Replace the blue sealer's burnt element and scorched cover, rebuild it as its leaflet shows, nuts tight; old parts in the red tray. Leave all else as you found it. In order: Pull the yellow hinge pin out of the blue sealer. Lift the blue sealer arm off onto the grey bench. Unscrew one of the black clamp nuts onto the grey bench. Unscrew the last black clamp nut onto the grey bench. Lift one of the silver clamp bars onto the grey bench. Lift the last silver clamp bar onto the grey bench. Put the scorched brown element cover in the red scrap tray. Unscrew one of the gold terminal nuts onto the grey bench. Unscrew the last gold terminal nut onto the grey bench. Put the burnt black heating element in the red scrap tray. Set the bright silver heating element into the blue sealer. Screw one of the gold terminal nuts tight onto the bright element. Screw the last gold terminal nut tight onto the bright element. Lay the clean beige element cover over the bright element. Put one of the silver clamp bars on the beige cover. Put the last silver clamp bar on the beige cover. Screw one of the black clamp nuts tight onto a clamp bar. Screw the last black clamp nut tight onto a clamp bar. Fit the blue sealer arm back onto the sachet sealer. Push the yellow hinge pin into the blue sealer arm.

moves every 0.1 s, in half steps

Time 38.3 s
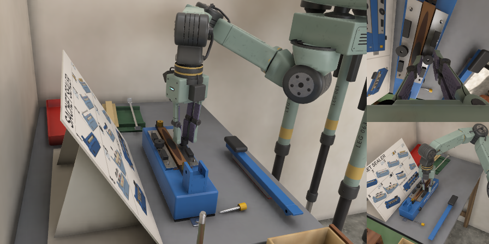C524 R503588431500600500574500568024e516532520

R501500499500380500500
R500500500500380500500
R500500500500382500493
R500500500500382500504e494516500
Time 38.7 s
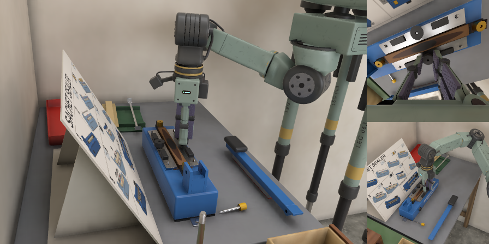C524 R503588431500600500495500600023e512541520

R500500500499380499500e497510500
R500500500499378499500e503494503
R500500500500382500500
R500500500499382501500e501498501
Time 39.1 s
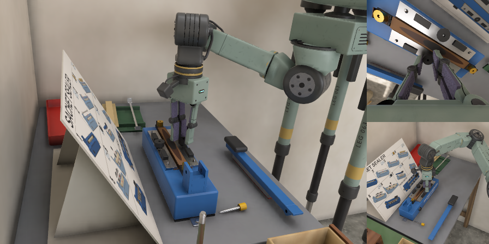C524 R503588431500600500419500559023e512542519

R499500501500380500500e500500500
R499500501500382500500e503492503
R499500501500380500500e500500500
R499500501500382500500e500502503
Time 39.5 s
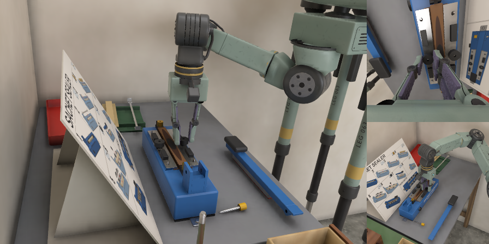C524 R503588431500600500403500474023e512541519

R499500501500380500500e501498501
R499500501500384500500e499506501
R499500501500382500500e500500500
R497500500500380500500e500500500
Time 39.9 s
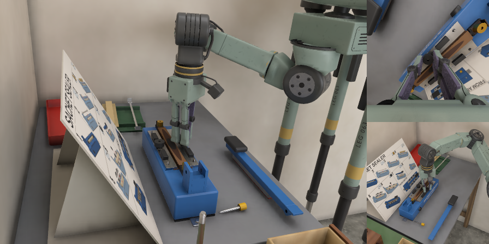C524 R503588431500600500458500409023e512542519

R497500500500382500500e503492503
R497500500499382499500
R500500500500382500500e501496501
R500500500499382501500e501498501
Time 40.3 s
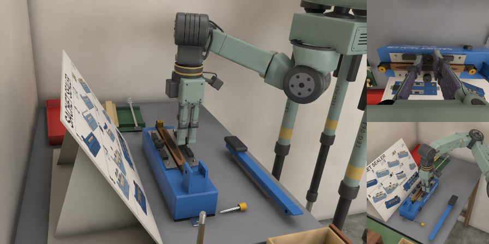C524 R503588431500600500542500409023e511542519

R500500500499382501500
R500500500499378499500
R500500500499388499500
R500500500500428500500
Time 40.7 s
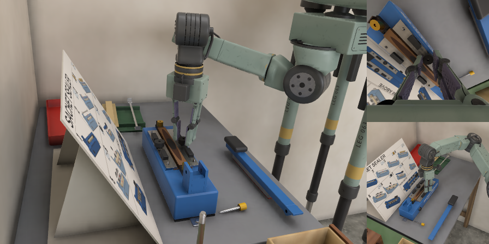C524 R503588431500600500595500469023e510548518

hold
hold
R500502500500500500500
hold
R500502500500508500510
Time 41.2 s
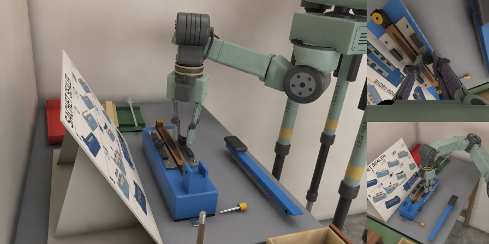C524 R503588431500600500596500473023e509549518

R500502500500548500506
R500500500500592500500e511464506
R500498500500614500500
R500498500500620500500
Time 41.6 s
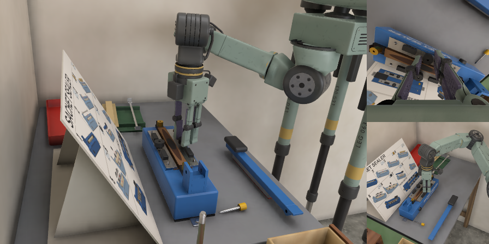C524 R503588431500600500559500419029e511543519

R500500500500618500500
R500500500500618500500
R500500500500618500500e518452502
R499500501500620500500e517458503
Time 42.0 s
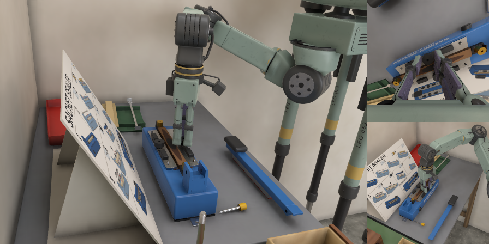C524 R503588431500600501476500403029e514534520

R499500501500620500500e507484502
R500500500500620500500e503496503
R501500499500620500500e500502500
R500500500500620500500e503496503
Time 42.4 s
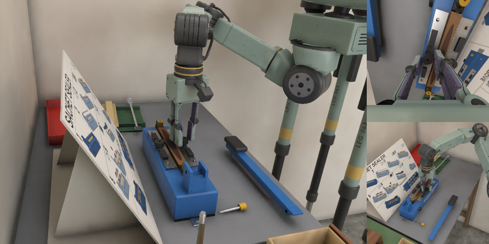C524 R503588431500600500410500456029e516531520

R500500500500616500500e501498501
R500500500500620500500e497506500
R501500499500618500500e499504501
R500500500500620500500e500502500
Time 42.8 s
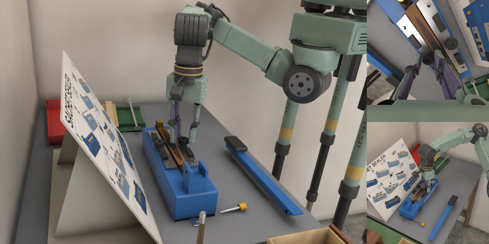C524 R503588431500600500405500531029e516532520

R500500500501620501500e501496499
R500500500501620501500e500500500
R500500500500620500500e501496499
R500500500500620500500e497506500
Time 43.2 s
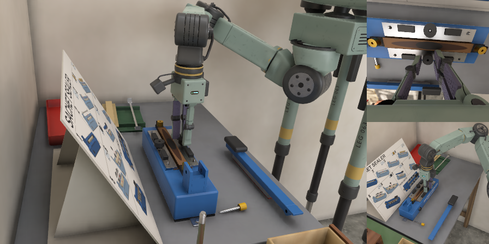C524 R503588431500600500474500597029e516531520

R500500500500620500500e501496499
R500500500500618500500e499502499
R500500500500618500500e501498501
R500502500500620500500e497506500
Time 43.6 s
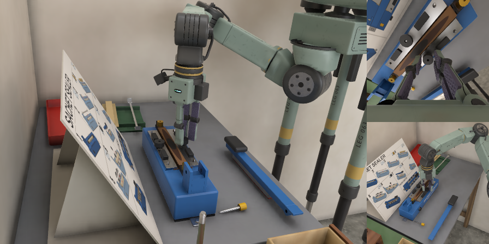C524 R503588431500600500558500581029e516531520

R500500500501618499500
R500500500500610500500e513470496
R500500500500572500500
R500500500
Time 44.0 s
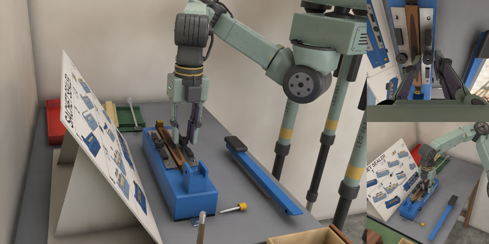C524 R503588431500600500595500531029e517527520

R499500501500504500500
hold
R500500500500492500490
R500500500500450500500
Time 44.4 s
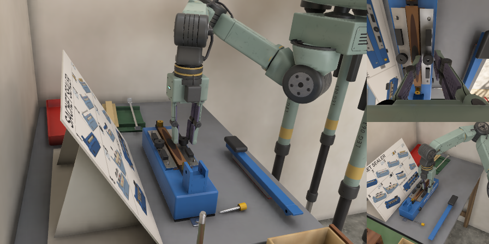C524 R503588431500600500593500536026e518527520

R500500500500406500500
R500500500500384500500e477550497
R500500500500384500500
R500500500500382500494
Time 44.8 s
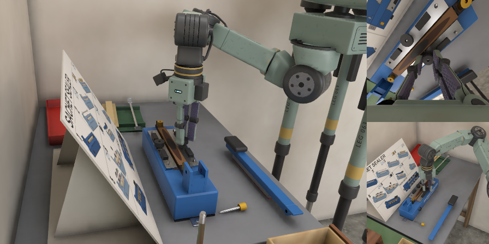C524 R503588431500600500536500593023e514536520

R500500500499380499500
R500500500499380499500e494516497
R501500501500380500500
R501500501500382500500e501498501
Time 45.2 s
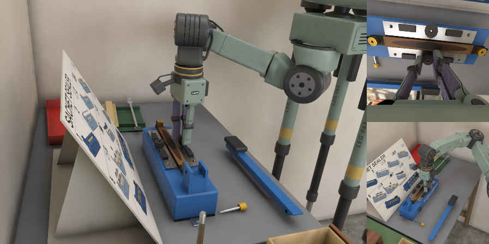C524 R503588431500600500451500587023e512542519

R500500500500380500500e500500500
R499500501500380500500e500500500
R499500501499380499500e501498501
R499500501499382499500e503496503
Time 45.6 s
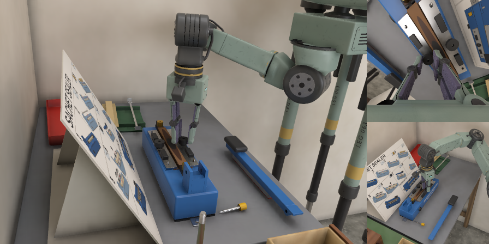C524 R503588431500600500404500528023e512541519

R499500501500382500500e501498501
R499500501500382500500e497508500
R499500501499380499500e501498501
R499500501499382499500
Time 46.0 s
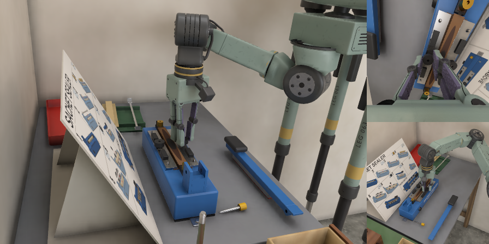C524 R503588431501600500424501435023e512542519

R499500501500382500500e501498501
R499500499500382500500e500498500
R500500500500380500500e504486502
R499500499499380499500e500498500
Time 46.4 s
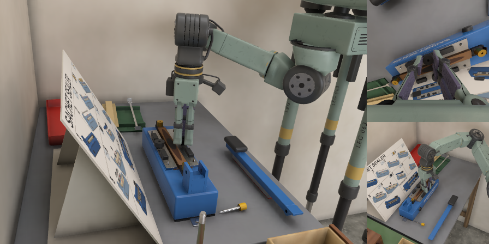C524 R503588431500600501501501400023e512541519

R500500500499380499500e500502503
R500500500497380500500e500504500
R500500500499380501500
R500500500500380500500
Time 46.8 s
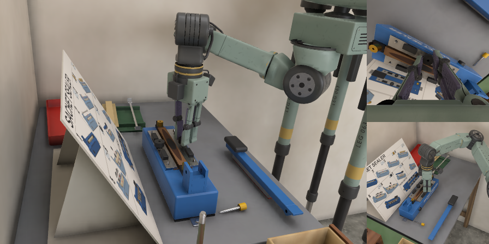C524 R503588431500600500578500438023e511543520

R500500500500390500500
R500496500500430500500
R500490500500474500500
hold
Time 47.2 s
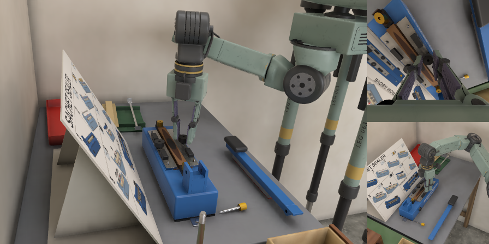C524 R503587431500600500597500475023e510548518

hold
hold
R500488500
R501476499500504500500
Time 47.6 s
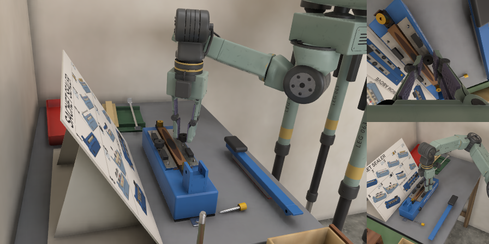C524 R503585431500600500597500475023e510548518

R507474496500516500500
R516478490500534500500
R527488485500562500500e507458493
R536496480500586500500e512446492
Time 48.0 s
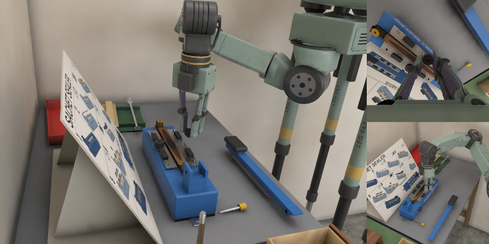C524 R507582429500600500587500451023e510541517

R543500478500602500500
R547500474500612500500
R549498473500614500500
R549498473500614500500e525426479
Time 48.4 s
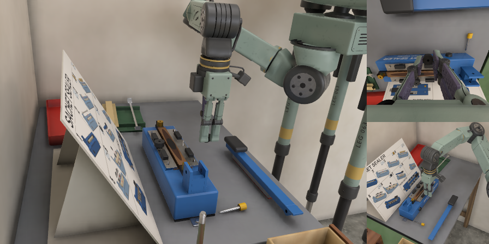C524 R516582424500600501527501404023e513528513

R547500474499612499500e515450478
R546500476499610499500e499480476
R546502476499606499500e494492473
R546504476500608500500e492494469
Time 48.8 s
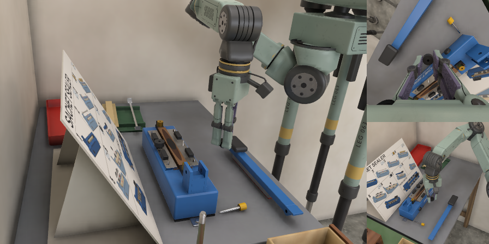C524 R527582417500600500441500419023e515521508

R544518477500606500500e478518466
R543538476500604500500e459554459
R539562480500590500500e450582456
R532580484500574500500e460576461
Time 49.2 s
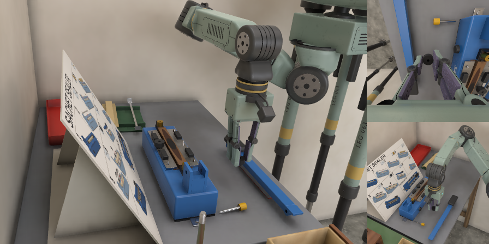C524 R536592413500600500403500477023e507530499

R520580489500548500500e478546474
R511572495500526500500
R504548499
R500524500
